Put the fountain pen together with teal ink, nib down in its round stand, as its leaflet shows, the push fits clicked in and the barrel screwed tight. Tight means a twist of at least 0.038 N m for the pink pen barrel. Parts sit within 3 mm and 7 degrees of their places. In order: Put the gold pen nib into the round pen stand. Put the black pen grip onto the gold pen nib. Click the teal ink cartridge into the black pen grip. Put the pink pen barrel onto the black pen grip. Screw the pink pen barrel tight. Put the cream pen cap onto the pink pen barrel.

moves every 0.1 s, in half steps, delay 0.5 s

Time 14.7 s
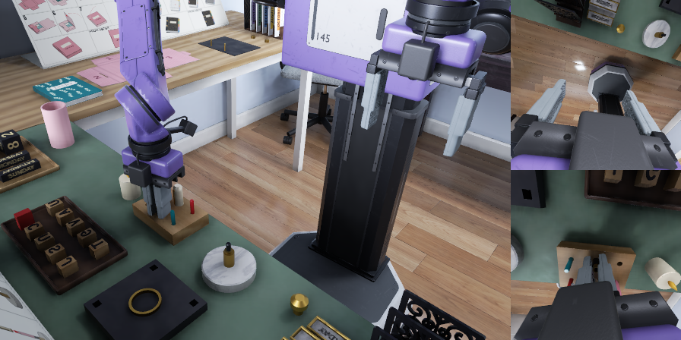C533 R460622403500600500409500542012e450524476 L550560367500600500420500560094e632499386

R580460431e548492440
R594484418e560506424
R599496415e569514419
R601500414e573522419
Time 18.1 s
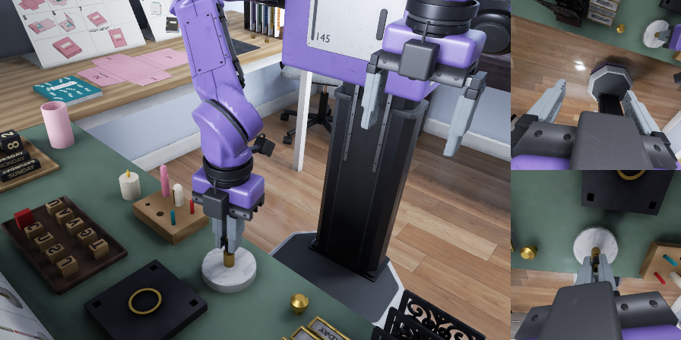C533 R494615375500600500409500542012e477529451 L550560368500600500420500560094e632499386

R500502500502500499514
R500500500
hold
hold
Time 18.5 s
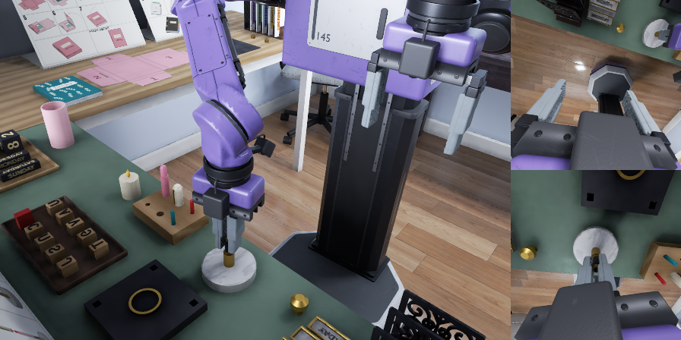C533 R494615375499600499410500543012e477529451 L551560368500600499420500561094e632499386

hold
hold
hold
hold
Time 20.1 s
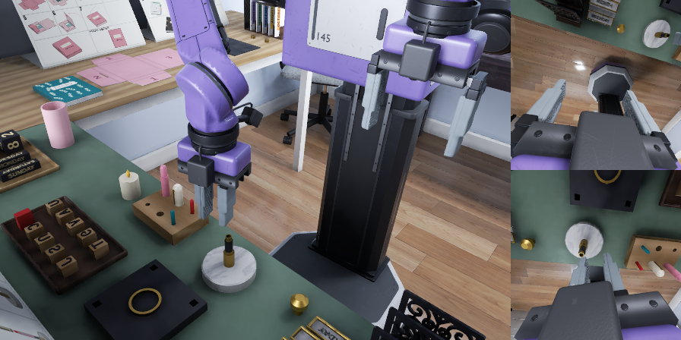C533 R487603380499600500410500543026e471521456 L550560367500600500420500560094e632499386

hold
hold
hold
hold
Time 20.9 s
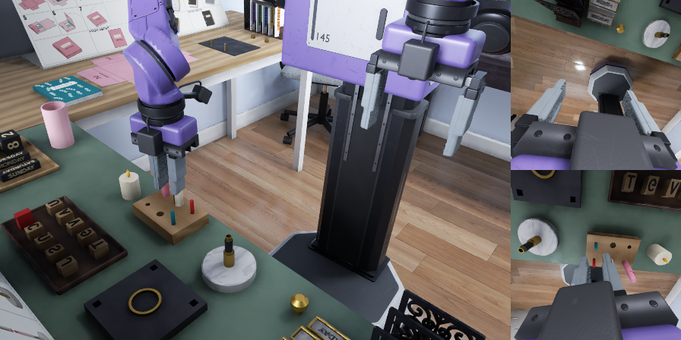C533 R467603396500600500409500542023e455516473 L550560367500600500420500560094e632499386

R500568500
R500584500
R500582500
R498568501e497540488
R500542500
hold
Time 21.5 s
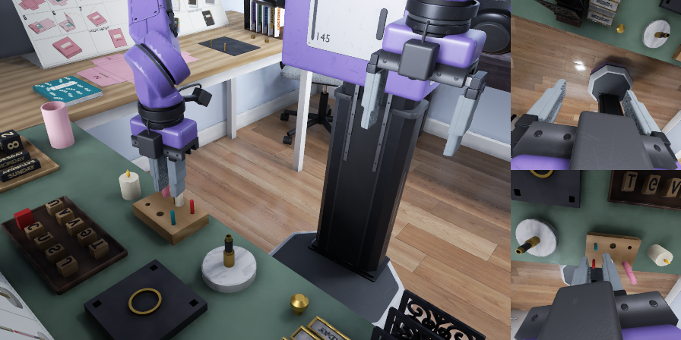C533 R467607396500600500410500543020e455518472 L550560368500600500420500561094e632499386

hold
hold
hold
R500500500500500500480
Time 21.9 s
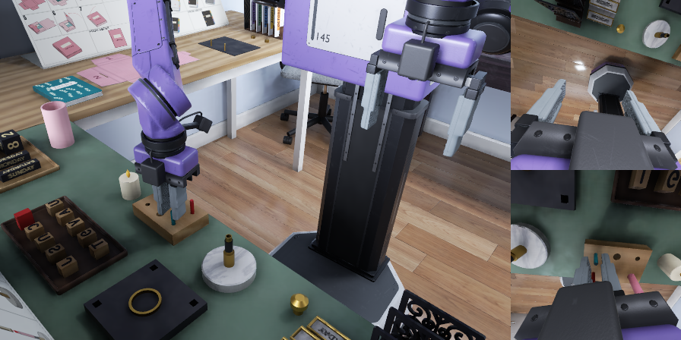C533 R467618396500600500410500543020e455523469 L550560367500600500420500561094e632499386

hold
hold
hold
hold
hold
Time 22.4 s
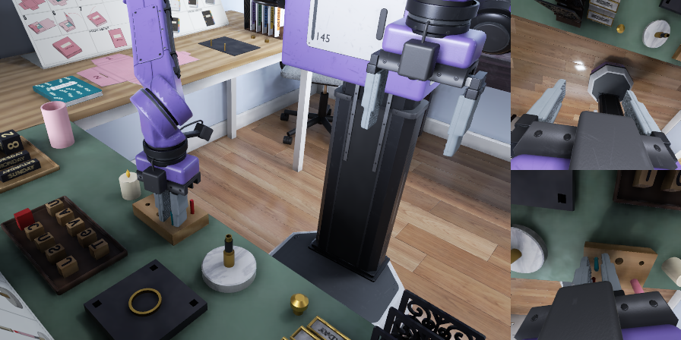C533 R467621396500600500410500543020e455525469 L550560368500600500420500560094e632499386

R500484500
R500464500
R500434500
R503410501
R508392493e504450519
R521390484502500499500
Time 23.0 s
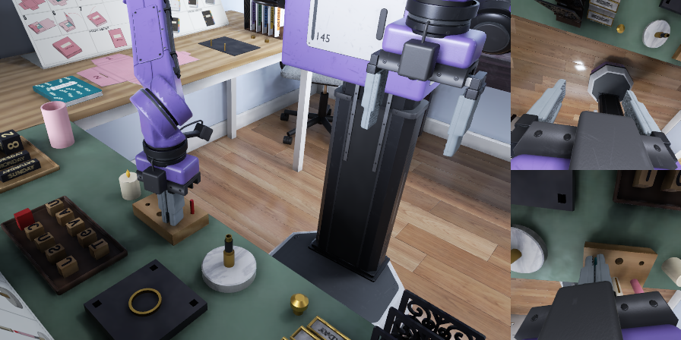C533 R467621396500600500410500543006e455525469 L550560368500600500420500560094e632499386

R545416462
R572448440
R591476425e564508431
R600492417e572522424
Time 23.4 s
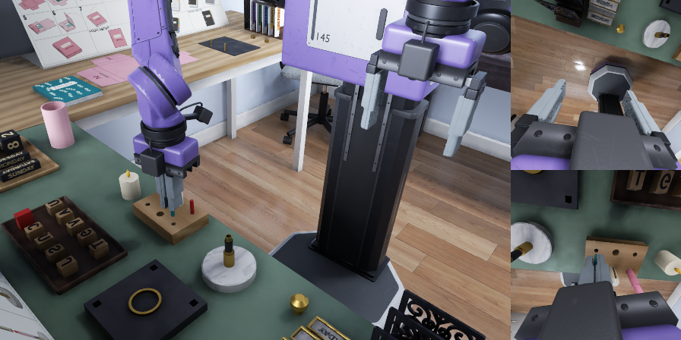C533 R467610396499600499410500543006e455520471 L550560367500600500420500560094e632499386

R596504419
R587512427
R564524447
R539532468
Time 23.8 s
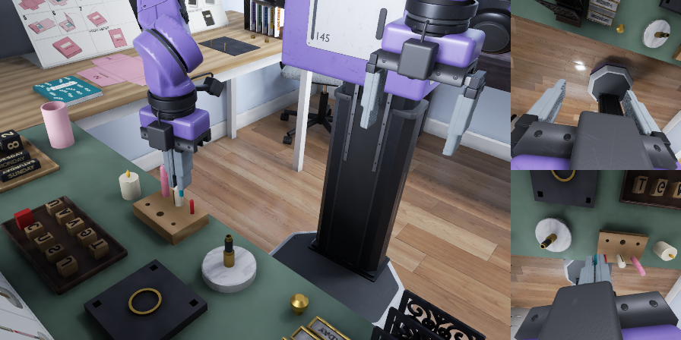C533 R477597388500600501410500543006e462514466 L550560368500600500420500560094e632499386

R519528485
R506518494
hold
hold
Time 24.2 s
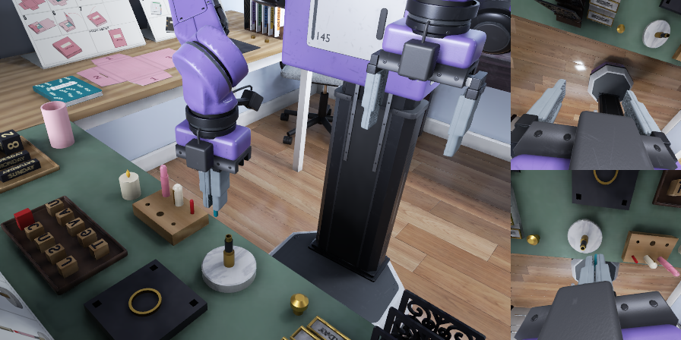C533 R490598378500600501410499543006e472518457 L550560367500600500420500560094e632499386

hold
R500508500
R500514500
R500518500
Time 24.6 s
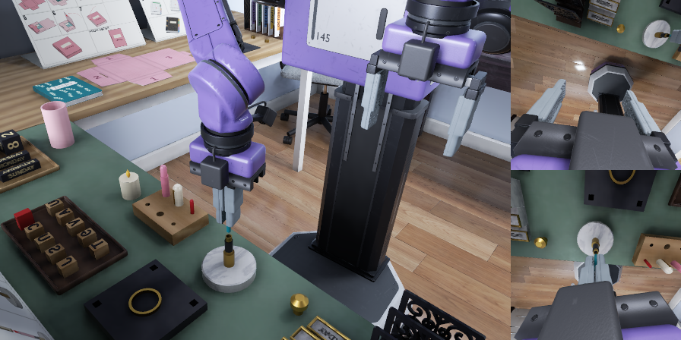C533 R494602375500600500410500543006e476522453 L550560367500600500420500561094e632499386

R498518501
hold
R500508500
hold
hold
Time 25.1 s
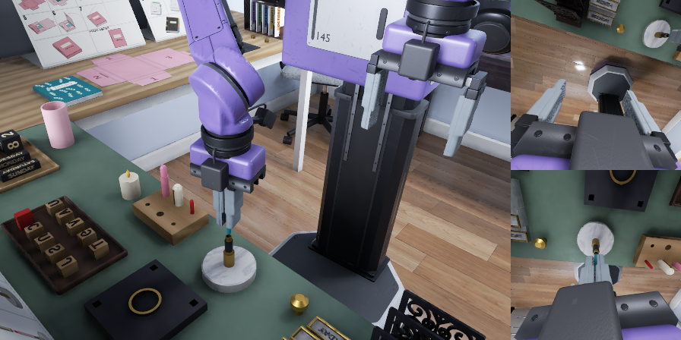C533 R494603375500600500410500543006e477523453 L550560368500600500420500560094e632499386

hold
R500512500
R500518500
R500524500
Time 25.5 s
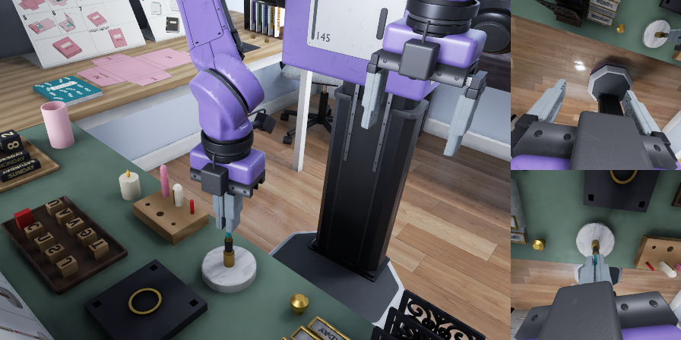C533 R493605375500600500410500543006e477523452 L550560368500600500420500560094e632499386

R500528500
R500526500
hold
hold
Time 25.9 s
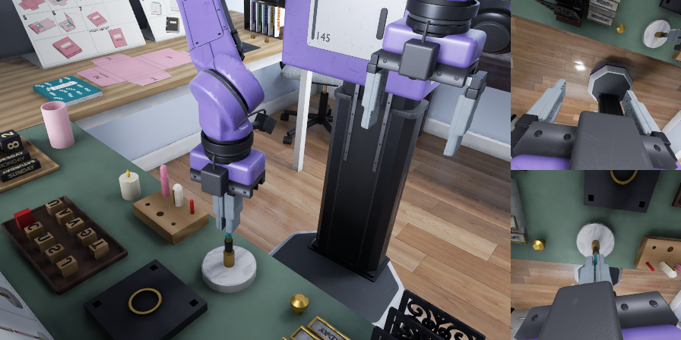C533 R493605375500600500410500543006e477524452 L550560368500600499420500560094e632499386

R500510500
R500502500500500500516e493504504
R500500500e493502504
hold
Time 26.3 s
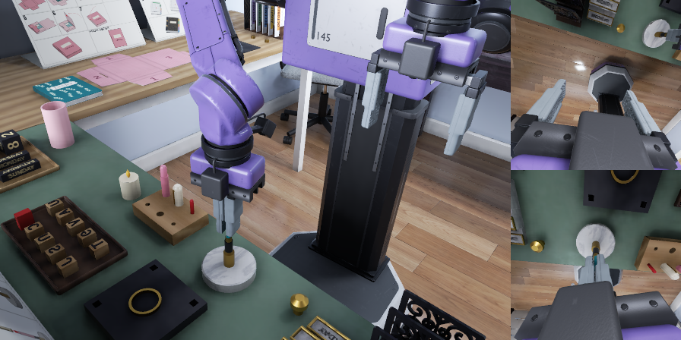C533 R493606375500600500410500543006e477524452 L550560368500600499420500561094e632499386

hold
hold
hold
hold
